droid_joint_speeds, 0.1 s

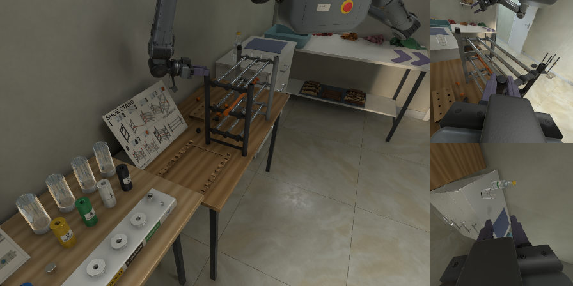R joints 2 55 -2 121 -48 -13 -28, 520 -252 467, 67 55 -50, 37 34 87, 40. L joints 30 112 -123 99 18 86 18, 17 470 408, 21 -95 -25, -98 -22 0, 23. Torso joints 624. Base. Camera -1055 631 862, 77 -15 -62, -19 -98 0

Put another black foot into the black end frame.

[-0.01, 0.00, 0.00, 0.00, 0.01, 0.00, -0.01, 0.58, 0.05, 0.00, -0.04, -0.01, 0.00, 0.03, 0.00, 0.61, 0.003, 0.000, 0.000, 0.00]
